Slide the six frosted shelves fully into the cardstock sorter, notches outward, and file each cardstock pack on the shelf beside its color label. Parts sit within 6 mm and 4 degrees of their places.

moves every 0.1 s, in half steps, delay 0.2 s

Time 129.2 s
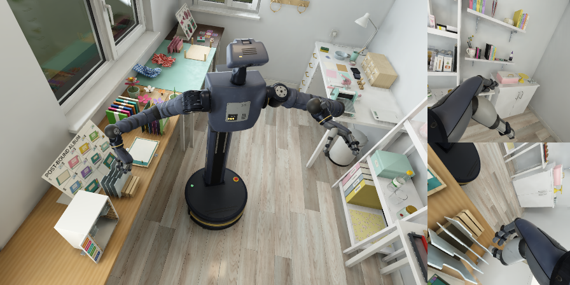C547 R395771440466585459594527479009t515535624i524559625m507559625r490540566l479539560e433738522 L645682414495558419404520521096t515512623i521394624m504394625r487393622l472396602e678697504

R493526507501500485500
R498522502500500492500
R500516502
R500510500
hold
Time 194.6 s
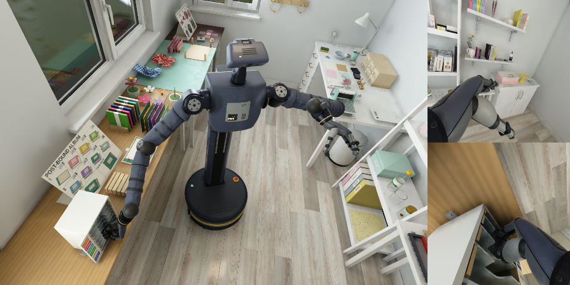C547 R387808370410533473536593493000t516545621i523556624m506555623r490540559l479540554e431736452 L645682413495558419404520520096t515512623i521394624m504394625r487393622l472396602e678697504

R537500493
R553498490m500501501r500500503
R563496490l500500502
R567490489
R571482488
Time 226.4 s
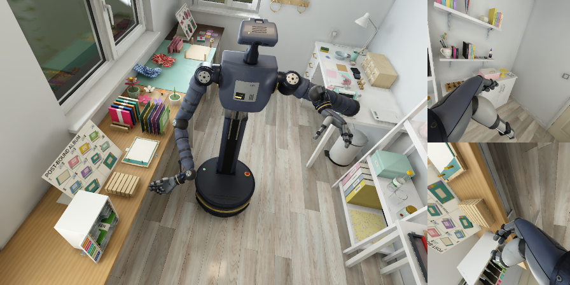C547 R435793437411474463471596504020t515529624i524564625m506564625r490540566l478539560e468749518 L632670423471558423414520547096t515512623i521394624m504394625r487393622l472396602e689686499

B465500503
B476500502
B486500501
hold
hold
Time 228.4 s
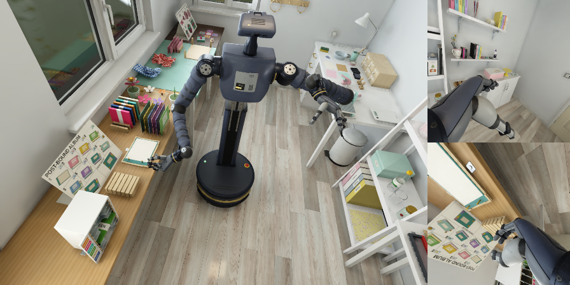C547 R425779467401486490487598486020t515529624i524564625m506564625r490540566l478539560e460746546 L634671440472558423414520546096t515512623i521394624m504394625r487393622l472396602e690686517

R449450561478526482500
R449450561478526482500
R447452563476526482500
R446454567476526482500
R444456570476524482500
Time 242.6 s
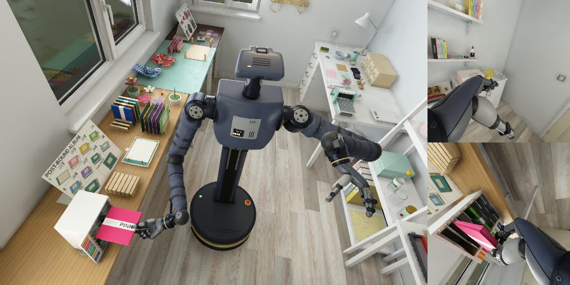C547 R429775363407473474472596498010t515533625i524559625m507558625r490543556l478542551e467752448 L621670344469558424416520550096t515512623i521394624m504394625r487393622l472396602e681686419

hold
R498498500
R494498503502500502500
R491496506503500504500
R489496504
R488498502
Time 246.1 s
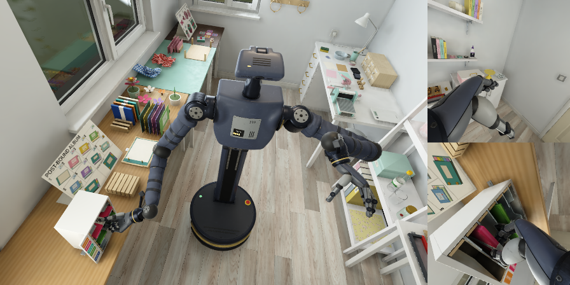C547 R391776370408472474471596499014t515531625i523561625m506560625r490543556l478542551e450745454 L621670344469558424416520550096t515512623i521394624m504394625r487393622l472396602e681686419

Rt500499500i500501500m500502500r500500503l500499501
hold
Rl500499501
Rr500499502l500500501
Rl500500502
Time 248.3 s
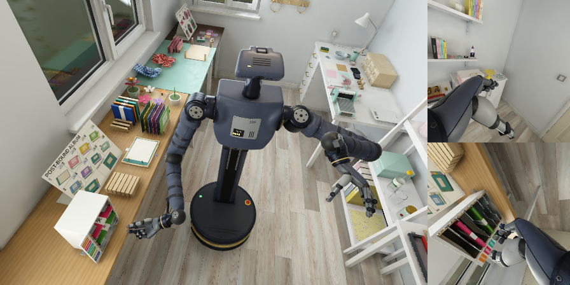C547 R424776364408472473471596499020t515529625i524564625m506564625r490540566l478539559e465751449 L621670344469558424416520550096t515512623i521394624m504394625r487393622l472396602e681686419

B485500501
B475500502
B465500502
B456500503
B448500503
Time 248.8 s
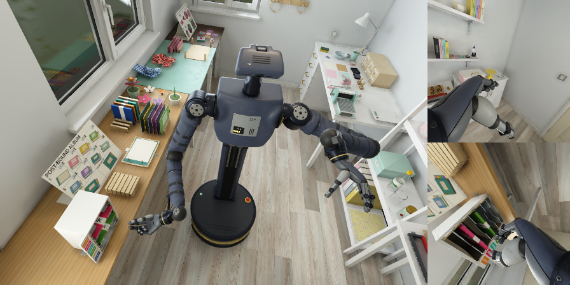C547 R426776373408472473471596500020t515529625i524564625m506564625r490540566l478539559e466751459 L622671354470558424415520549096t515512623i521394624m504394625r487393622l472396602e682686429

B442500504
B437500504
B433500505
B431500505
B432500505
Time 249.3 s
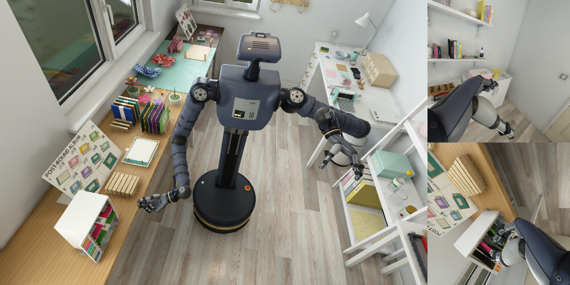C547 R430776400408472472471596499020t515529625i524564625m506564625r490540566l478539559e468751482 L626671383470558424415520548096t515512623i521394624m504394625r487393622l472396602e685686455

B434500504
B437500504
B443500504
B450500504
B457500503
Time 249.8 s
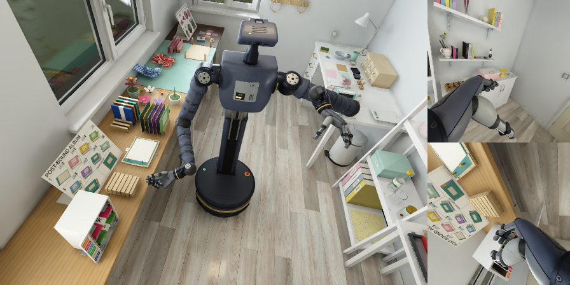C547 R434776434409472471471596498020t515529625i524564625m506564625r490540566l478539559e471751517 L631670420471558423414520547096t515512623i521394624m504394625r487393622l472396602e688686493

B466500502
B476500501
B487500500
hold
hold
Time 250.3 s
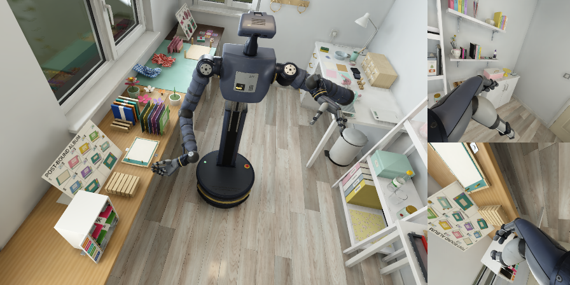C547 R437776452409472470471596498020t515529625i524564625m506564625r490540566l478539559e473751538 L634670440472557423414520546096t515512623i521394624m504394625r487393622l472396602e691686516

hold
hold
R501498504
hold
hold
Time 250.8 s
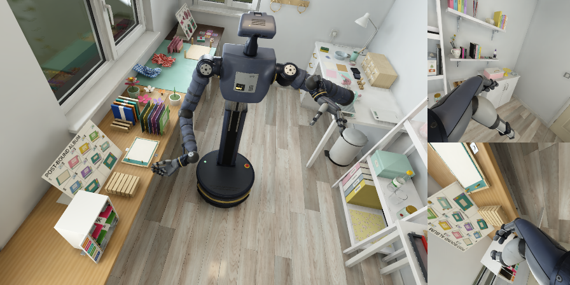C547 R436776451409472470471596498020t515529625i524564625m506564625r490540566l478539559e473751538 L634671439472558423414520546096t515512623i521394624m504394625r487393622l472396602e691686516

hold
hold
hold
R494492511495504497500
R486486523491508494500
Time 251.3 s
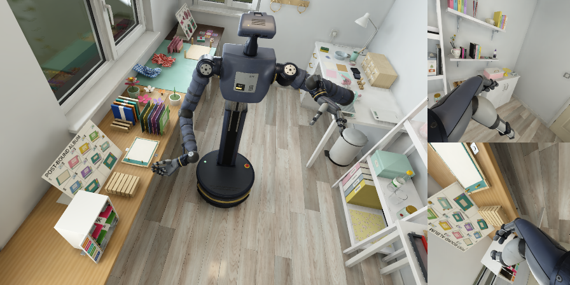C547 R436776452409472470471596498020t515529625i524564625m506564625r490540566l478539559e473751538 L634671439472558423414520547096t515512623i521394624m504394625r487393622l472396602e690686516

R474480536486514489500
R466474547481518485500
R460470557476520482500
R457468563476522482500
R456468566476522482500
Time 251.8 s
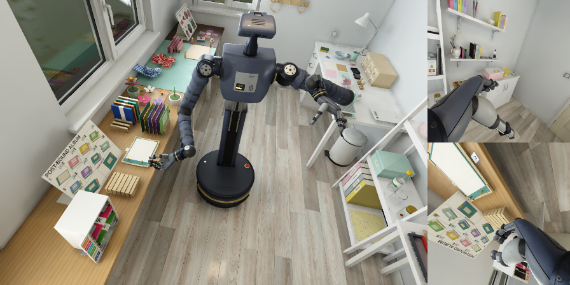C547 R429771463403479486481597487020t515529625i524564625m506564625r490540566l478539559e470751546 L634671439472558423414520547096t515512623i521394624m504394625r487393622l472396602e690686516

R454468568476522482500
R450468569476524482500
R450468571476524482500
R449468575476522482500
R448468577476522482500
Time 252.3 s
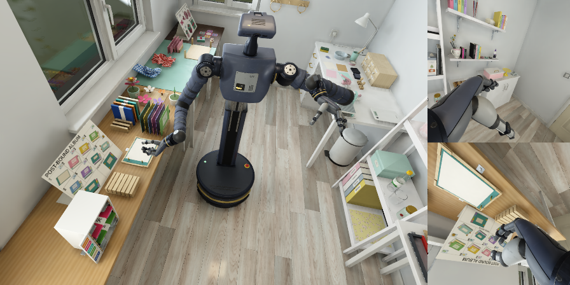C547 R418763480400494507492595470020t515529625i524564625m506564625r490540566l478539559e466750557 L634670439472558423414520547096t515512623i521394624m504394625r487393622l472396602e690686516

R446470578474522483500
R446474578474522483500
R446476580476522482500e510496541
R445478582476522482500
R445482582476522482500
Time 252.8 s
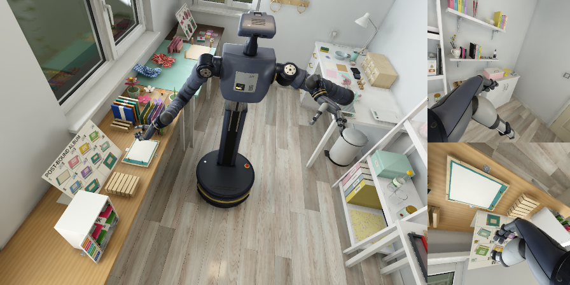C547 R402756504405517527501585447020t515529625i524564625m506564625r490540566l478539559e466747573 L634670439472558423414520547096t515512623i521394624m504394625r487393622l472396602e691686516

R445484584476522482500
R445488584476522482500
R445492584476522482500
R445496582474522483500
R445500582474522483500e501498504
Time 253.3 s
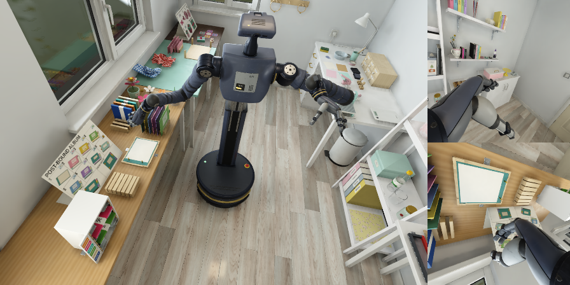C547 R388753527417541539502571429020t515529625i524564625m506564625r490540566l478539559e468745581 L634670439472558423414520547096t515512623i521394624m504394625r487393622l472396602e690686516

R446506582476522482500
R448510581476522482500
R448514579476522482500
R450518579474522483500
R452522577474522483500
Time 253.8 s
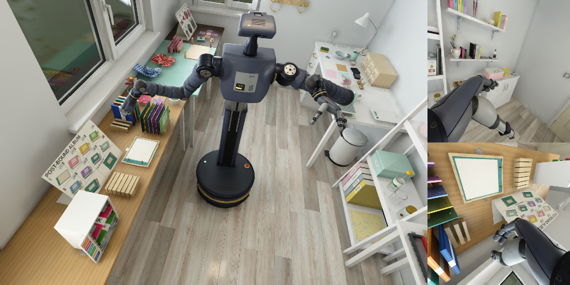C547 R375755547433561542497554416020t515529625i524564625m506564625r490540566l478539559e467745582 L634670439472558423414520547096t515512623i521394624m504394625r487393622l472396602e690686516

R454526576476522482500e475486495
R455530572476522482500e470484494
R458534567477522484500e469482496
R464534558481518487500
R472530546484514489500
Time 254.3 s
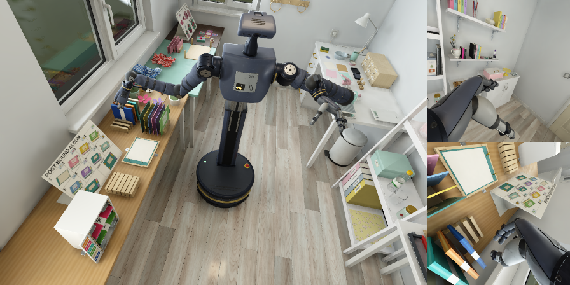C547 R363763567453580537486534407020t515529625i524564625m506564625r490540566l478539559e460741581 L634671439472558423414520547096t515512623i521394624m504394625r487393622l472396602e691686516

R482524532488510492500
R490520520493506495500
R494514511498504498500
R497508505
hold
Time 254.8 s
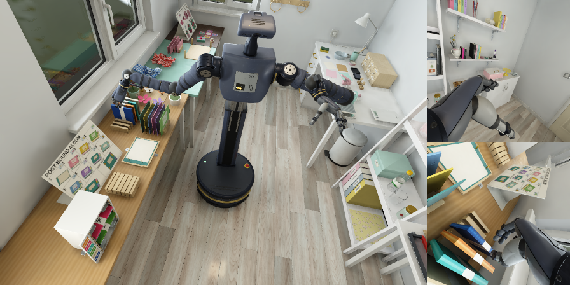C547 R358771576464588531479524405020t515529625i524564625m506564625r490540566l478539559e454736582 L634670439472558423414520547096t515512623i521394624m504394625r487393622l472396602e691686516

R500502500500500500500
hold
hold
R503508506
R504520511
R504532509
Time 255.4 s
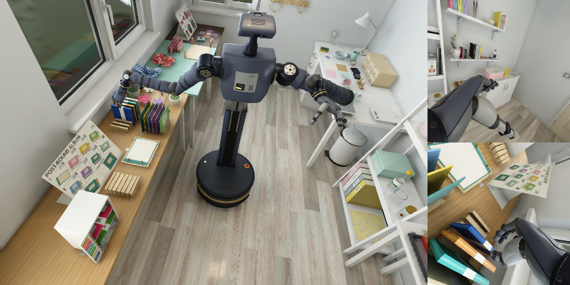C547 R358771577464588531478524406020t515529625i524564625m506564625r490540566l478539559e454736581 L634670439472558423414520546096t515512623i521394624m504394625r487393622l472396602e690686516

R501538504
R500540500
R500532500
R500518500
hold
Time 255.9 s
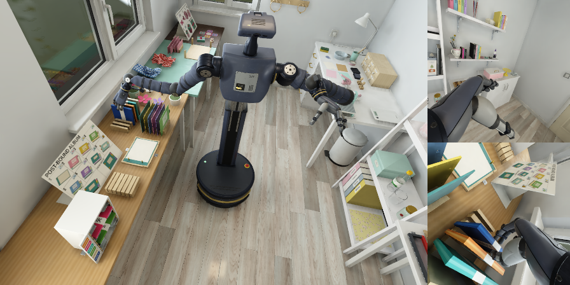C547 R358780578464588531478524405020t515529625i524564625m506564625r490540566l478539559e455738581 L634670439472558423414520547096t515512623i521394624m504394625r487393622l472396602e690686516

hold
hold
Rt500507499i500496500m500496500
hold
Ri500495500m500496500
Rt500499500i499500500m500495500
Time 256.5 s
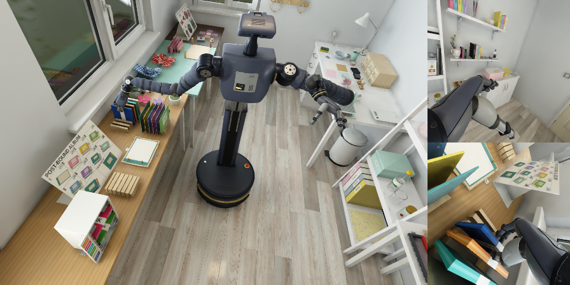C547 R358782578464588531478524406019t515530625i524563625m506564625r490540566l478539559e455738581 L634670439472558423414520546096t515512623i521394624m504394625r487393622l472396602e690686516

Rt500499500
Rt500501500i499498500m501500500
Rt501510498i500495499m500499499r500500499
Rt502517495i499492498m500496498r500500497l501501498
R500492500t502520493i499490496m499492496
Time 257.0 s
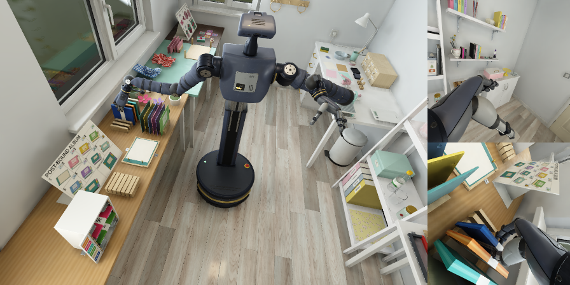C547 R358782578464588531478524406014t515531625i523561626m506559626r490540566l478539559e455738581 L634670439472558423414520546096t515512623i521394624m504394625r487393622l472396602e690686516

R502478500r500500497l501501497
R500458500i498488496m499491496r500500497
R500444502l500500498
R500444502r500500497l500500498e492492502
R502454500
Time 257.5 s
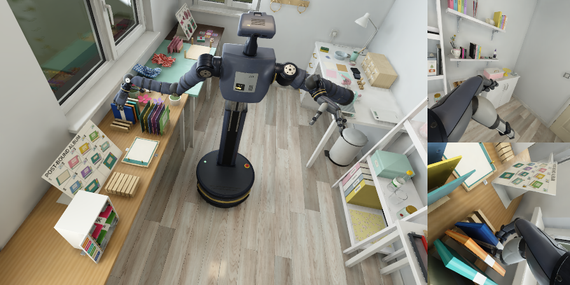C547 R358778578464588531478524405010t515535624i524561625m506559625r490540562l479540556e455737582 L633670439472558423414520546096t515512623i521394624m504394625r487393622l472396602e690686516

R500472498r500500497l500501498
R500488498
R500496500i498489496r500501498l500501498
hold
hold
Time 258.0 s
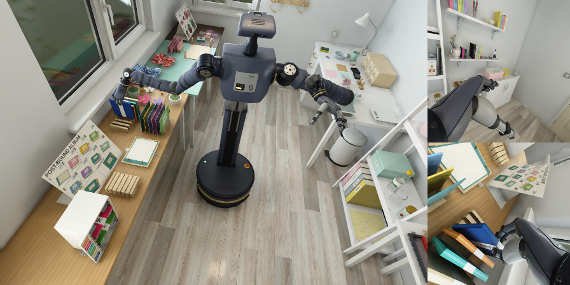C547 R358768578464588531478524405009t515535624i524560626m506559625r491540559l479541553e454736582 L633670439472558423414520546096t515512623i521394624m504394625r487393622l472396602e690686516

R501480485500498502500r499501499l500501499
R504462467505492505500
R507450444510486510500
R514446424514482511500r500501499l500500499
R521448408517476513500
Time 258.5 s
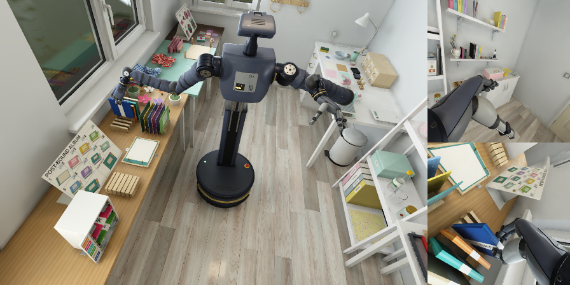C547 R358764575461587531480525405009t515535624i524560626m506559625r490541557l478542552e454736582 L633670439472558423414520546096t515512623i521394624m504394625r487393622l472396602e690686516

R528454403519474517500
R538466403521474516500
R545474406523474516500e512514489
R552486409523474516500
R556494412523474516500
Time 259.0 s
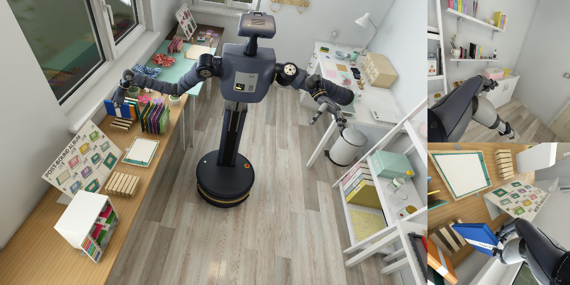C547 R365751549441573535497542409009t515535624i524560626m506559625r490542556l478542551e456739579 L633670439472558423414520546096t515512623i521394624m504394625r487393622l472396602e690686516

R561502415523474516500
R565508416523474516500
R570516419523476516500
R573522423523476516500
R575528424526476517500e513510491
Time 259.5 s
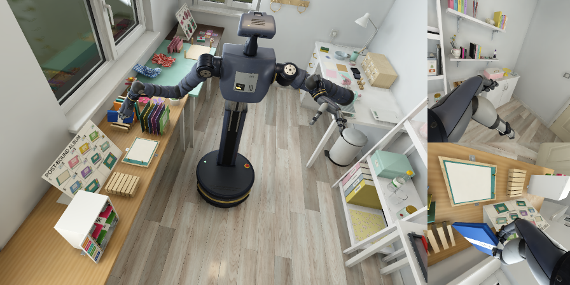C547 R379750528425557534509560420010t515535624i524560626m506559625r490542556l478542551e459741579 L633670439472558423414520546096t515512623i521394624m504394625r487393622l472396602e690686516

R577532426526476517500e510512486
R580534428524478518500
R582538431524478518500
R581540433524478518500
R581544435524478520500
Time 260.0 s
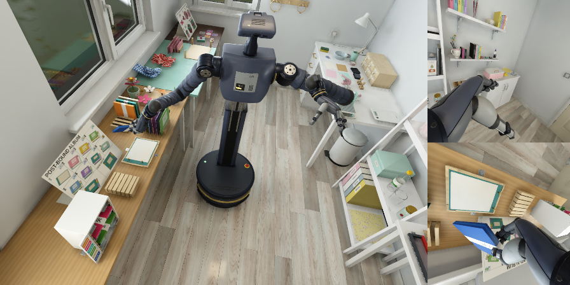C547 R401758505410534526513580441010t516535624i524560626m506559625r490542556l478542551e461744575 L634671439472558423414520546096t515512623i521394624m504394625r487393622l472396602e690686516

R581544435524478520500
R582546437524478520500e521522451
R582546437524480520500
R582548437522480520500t500518493r500501500
R580546438522478520500
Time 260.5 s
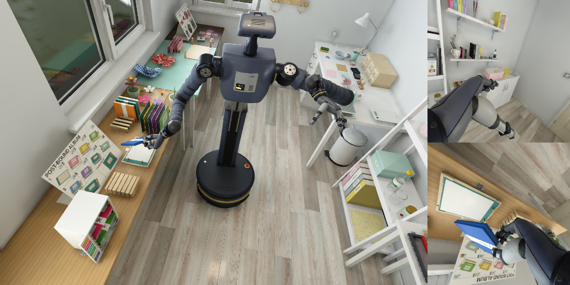C547 R422770487401512512507593463010t516535624i523560626m506558625r490542556l478542551e465749563 L633670439472558423414520546096t515512623i521394624m504394625r487393622l472396602e690686516

R578546440522478520500
R578546440523478522500
R578546438523478522500
R575544437523478522500
R573542437523476522500
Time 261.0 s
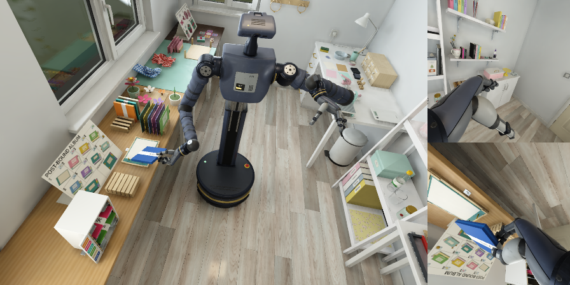C547 R441781471400494495495598481010t516534624i523560625m506558625r490543556l478542551e473753550 L633670439472558423414520546096t515512623i521394624m504394625r487393622l472396602e690686516

R567536438520478521500
R558530444518480519500
R543522457515484515500
R527514470510488510500
R513506485505494505500t499518493m500493497
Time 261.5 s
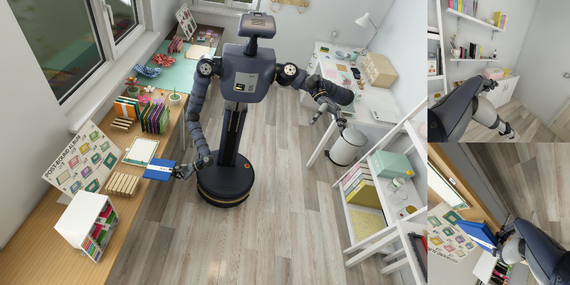C547 R460791454406477473477597497010t516534624i523560625m506558625r490543556l478542551e485754533 L634671439472558423414520546096t515512623i521394624m504394625r487393622l472396602e690686516

hold
R500498500
hold
hold
R498498500500500502500
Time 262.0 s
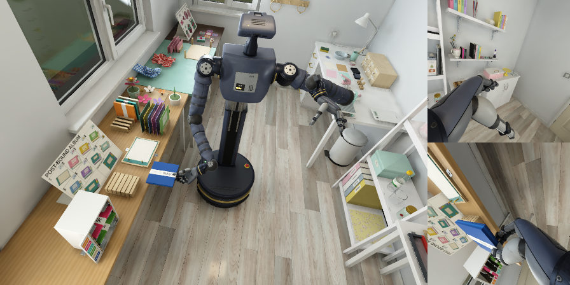C547 R464793449409474467473596501010t515534624i523560625m506558625r490543556l478542551e489753529 L634670439472558423414520546096t515512623i521394624m504394625r487393622l472396602e690686516

B502500500
B509500500
B520500499
B531500498
B540500498
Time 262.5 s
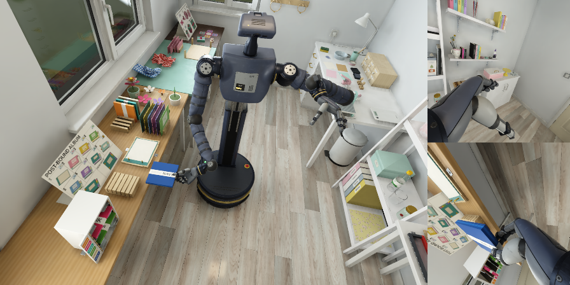C547 R464792448409474467472596501010t515534624i523560625m506558625r490543556l478542551e488753527 L634670438472558423414520546096t515512623i521394624m504394625r487393622l472396602e690686514

B548500498
B555500497
B561500497
B565500497
B568500497
